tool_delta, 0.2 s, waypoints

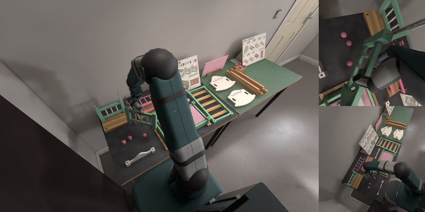R -112 669 501, 50 81 -31, -68 59 44, 0, tips 40 27 106, 19 34 104, 6 36 101. Base. Camera 895, 0 77 64, 100 0 0

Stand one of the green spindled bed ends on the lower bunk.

R460403552500539552500t492502500i500499499m500500499
